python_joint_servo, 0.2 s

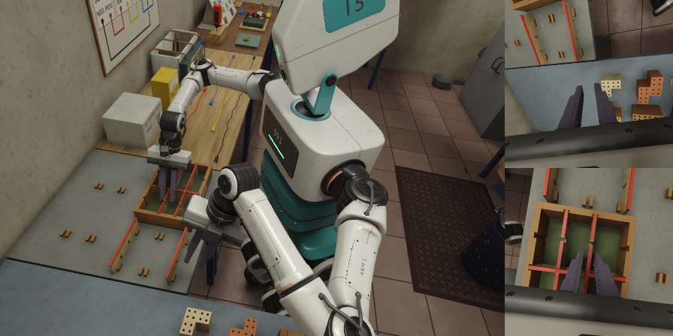R joints 69 59 -80 120 -104 68 1, 426 -165 894, 18 30 -94, 87 -50 0, 22. L joints 90 52 -68 129 -94 99 -45, 410 186 1063, 32 -5 -95, -82 49 -30, 22. Torso joints 383. Base. Camera 484 578 1733, -31 -66 -69, -93 35 9
right.servo_j([1.212, 1.025, -1.399, 2.102, -1.807, 1.189, 0.014])
right.gripper.move(0.022)
left.servo_j([1.578, 0.916, -1.193, 2.256, -1.634, 1.736, -0.788])
left.gripper.move(0.022)
torso.move(0.383)
base.move(0.000, 0.000, 0.000)

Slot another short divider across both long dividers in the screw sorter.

right.servo_j([1.216, 1.026, -1.396, 2.104, -1.803, 1.193, 0.015])
